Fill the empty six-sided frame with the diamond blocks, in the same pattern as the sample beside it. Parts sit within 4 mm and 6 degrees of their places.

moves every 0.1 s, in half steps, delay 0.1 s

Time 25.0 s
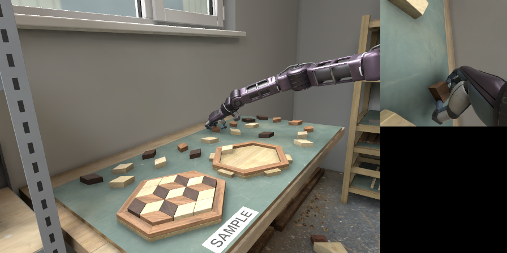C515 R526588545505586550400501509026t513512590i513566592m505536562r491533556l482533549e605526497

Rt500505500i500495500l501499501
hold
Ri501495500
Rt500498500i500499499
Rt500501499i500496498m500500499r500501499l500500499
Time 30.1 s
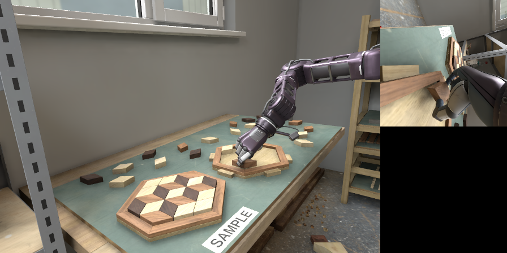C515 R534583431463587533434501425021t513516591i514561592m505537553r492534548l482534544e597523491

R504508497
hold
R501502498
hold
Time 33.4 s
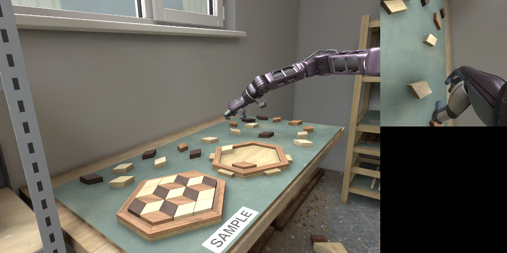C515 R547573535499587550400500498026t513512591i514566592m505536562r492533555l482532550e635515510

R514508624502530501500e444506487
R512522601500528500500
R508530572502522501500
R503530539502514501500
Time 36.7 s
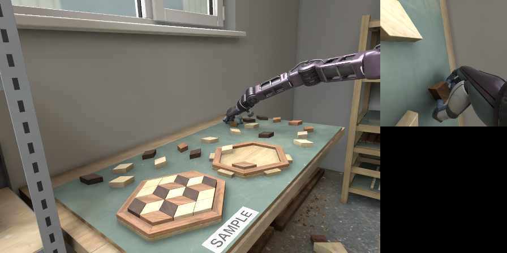C515 R550588565514587548404500527021t513515591i514561591m505536560r492534554l482532549e620523505

R503460493500496500500t501508498m500500497r500500498l501501498
R504442482500486500500i501493498r500500498
R507438452500476500500m500500497r500500498l500500498
R508448413499466502500
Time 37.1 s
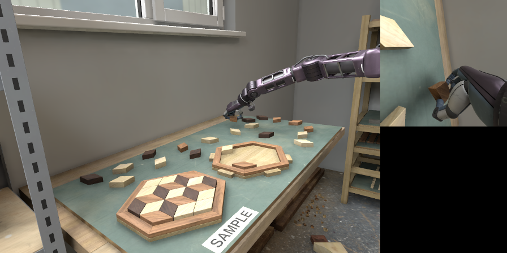C515 R550579562511586549402500521020t513516590i514561592m505536557r492534551l483533547e624519507

R509468383497458501500t501506499m500500498r500500498l500500498
R510488372498456499500
R509498369498456499500m500501498r500501498l500501498
R508504367498456499500
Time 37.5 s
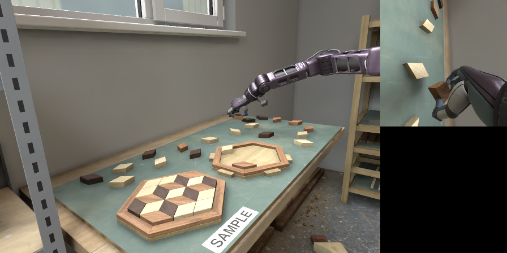C515 R551573539497586550400500493020t514516591i514561591m505536555r492534549l482533545e639515511

R508504367498456499500e516496503
R509504369498456499500e504496502
R509504369497456501500t500507498r499501499l500501499e496498500
R508504367498456499500e487500498
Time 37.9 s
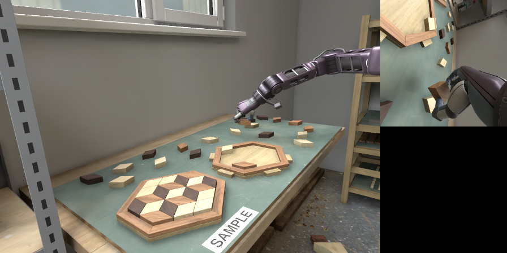C515 R552573512482586547407500464021t514516591i514561591m505537553r492534548l482534544e645515512

R508506371498456499500e474500499
R509510374498456499500
R508516389498458499500
R505524414498464499500
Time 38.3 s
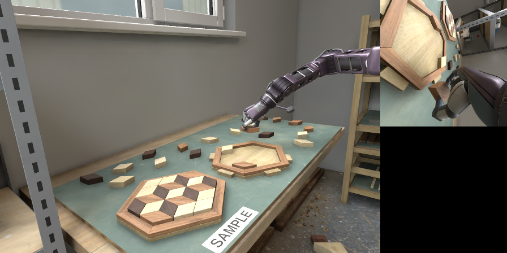C515 R553574486469586540422500438021t514516591i514561591m505537553r491535547l482535543e643515512

R504528444498472499500
R503524475497482501500
R504518491
hold
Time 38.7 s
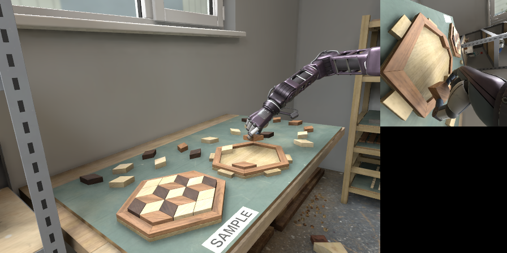C515 R553578476463587533434500425021t514516591i514561591m505537553r491535547l482535543e639516511

hold
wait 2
R503500504500498500500
hold
R504500502500500500500
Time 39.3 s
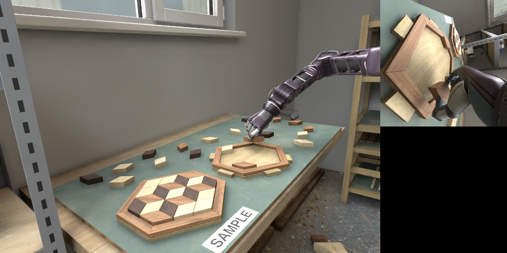C515 R553579476463587532434500425021t514516591i514561591m505537553r491535547l482535543e639516511

R502502501
hold
hold
R504506502
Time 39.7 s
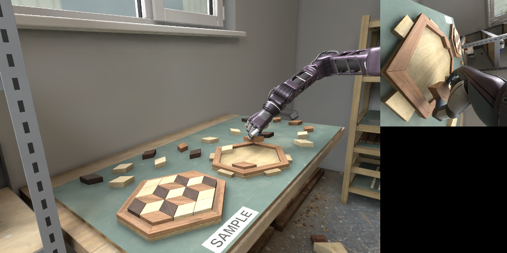C515 R553579476463587532434500425021t514516591i514561591m505537553r491535547l482535543e639516511

R504512502501500498500
R504518502
R504522502
R504520502
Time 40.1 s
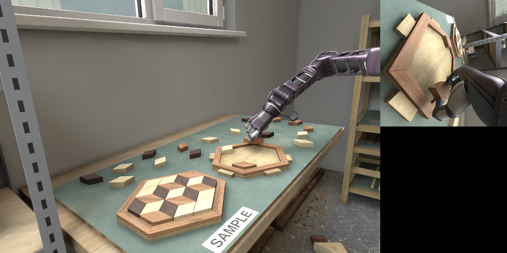C515 R553581476463587533434501425021t514516591i514561591m505537553r491535547l482535543e638517511

R501516503
R503512504
R502508505
R505504504
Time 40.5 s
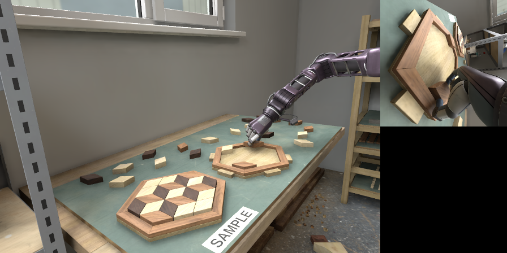C515 R553585476464587533434501425021t514516591i514561591m505537553r491535547l482535543e637518511

R503504504
hold
hold
hold
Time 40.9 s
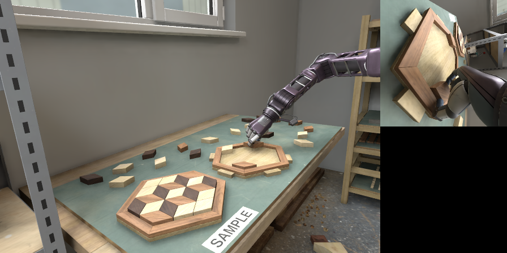C515 R553585477463587533434501425021t514516590i514562591m505537553r491535547l482535543e637518511

Rt500503499i501496499
R504504502t501500500i500499500
R502502501t500498500i500502500
R502496501t500496501i500503500
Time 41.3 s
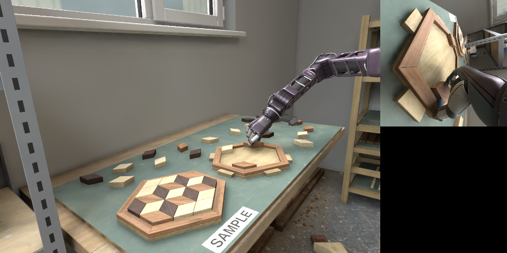C515 R553585477464587533434501425021t513516590i514562592m505537553r491535547l482535543e637518511

R502484501t500496500
R503470504498502499500i500502500
R505458513495514497500i499501500m500499504r500499503l500500502
R509452528492528494500m500500505l500499503
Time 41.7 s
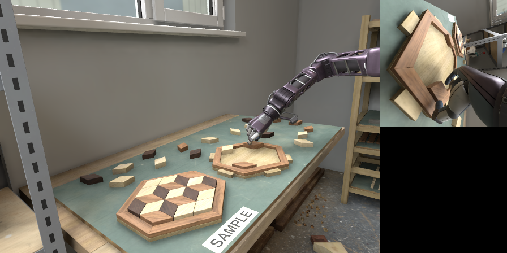C515 R553582477464587533434501425026t513512590i514565592m505537553r491535547l482535543e638517511

R519460558487546490500m500500505r500499506l501498505
R528470586484558488500m500500505l500499503
R533484604481566489500m500500504l500500503
R535492608478566490500m500500503r500500502l500500501
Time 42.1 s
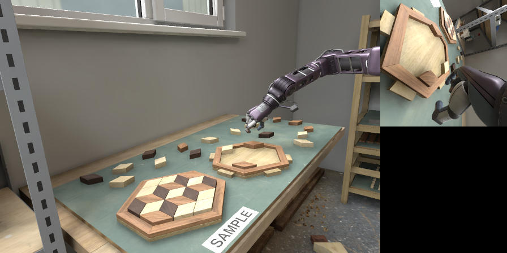C515 R557574487479592533415500447027t513512590i513566592m505537559r492534553l482533547e645515512

R537498608478566494500r500500502l500500501
R536500610478566496500l500500501
R538500611479566499500
R539500609478566500500
